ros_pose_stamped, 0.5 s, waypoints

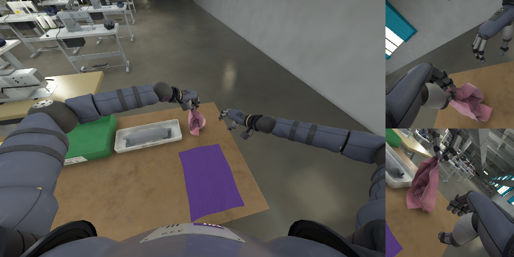R 580 -178 148, 30 25 -92, 71 59 40, 51, tips 15 14 125, 21 80 126, 4 80 125, -12 81 122, -27 83 109. L 616 -7 226, 16 -17 -97, -66 71 -23, 0, tips 17 -43 122, 21 -57 125, 4 -55 124, -13 -52 122, -28 -54 109. Base. Head 0 52. Camera 125 0 686, 61 0 -79, 0 -100 0
right_pose: {position: {x: 0.5798, y: -0.1783, z: 0.1482}, orientation: {x: 0.417, y: 0.886, z: 0.183, w: 0.085}}
right_gripper: {position: 0.0513}
right_thumb: {thumb_x: 0.0153, thumb_y: 0.0139, thumb_z: 0.1247}
right_index: {index_x: 0.0211, index_y: 0.0801, index_z: 0.1255}
right_middle: {middle_x: 0.0040, middle_y: 0.0803, middle_z: 0.1255}
right_ring: {ring_x: -0.0125, ring_y: 0.0813, ring_z: 0.1217}
right_little: {little_x: -0.0274, little_y: 0.0828, little_z: 0.1091}
left_pose: {position: {x: 0.6156, y: -0.0066, z: 0.2259}, orientation: {x: -0.362, y: 0.925, z: -0.109, w: 0.042}}
left_gripper: {position: 0.0000}
left_thumb: {thumb_x: 0.0169, thumb_y: -0.0431, thumb_z: 0.1222}
left_index: {index_x: 0.0212, index_y: -0.0572, index_z: 0.1252}
left_middle: {middle_x: 0.0036, middle_y: -0.0550, middle_z: 0.1239}
left_ring: {ring_x: -0.0127, ring_y: -0.0520, ring_z: 0.1217}
left_little: {little_x: -0.0278, little_y: -0.0541, little_z: 0.1095}
base: {forward: 0.0000, left: 0.0000, turn_left: 0.000}
head: {pan: -0.002, tilt: 0.909}

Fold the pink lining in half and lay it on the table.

right_pose: {position: {x: 0.5542, y: -0.1660, z: 0.1391}, orientation: {x: 0.394, y: 0.889, z: 0.215, w: 0.094}}
right_gripper: {position: 0.0501}
right_thumb: {thumb_x: 0.0152, thumb_y: 0.0139, thumb_z: 0.1248}
right_middle: {middle_x: 0.0040, middle_y: 0.0801, middle_z: 0.1255}
right_ring: {ring_x: -0.0125, ring_y: 0.0800, ring_z: 0.1217}
right_little: {little_x: -0.0274, little_y: 0.0818, little_z: 0.1091}
left_pose: {position: {x: 0.5917, y: -0.0038, z: 0.2925}, orientation: {x: -0.358, y: 0.922, z: -0.139, w: 0.053}}
left_thumb: {thumb_x: 0.0170, thumb_y: -0.0560, thumb_z: 0.1164}
left_index: {index_x: 0.0204, index_y: -0.0470, index_z: 0.1213}
left_middle: {middle_x: 0.0046, middle_y: -0.0510, middle_z: 0.1229}
left_ring: {ring_x: -0.0127, ring_y: -0.0527, ring_z: 0.1217}
left_little: {little_x: -0.0278, little_y: -0.0536, little_z: 0.1095}
base: {forward: 0.0000, left: 0.0000, turn_left: 0.001}
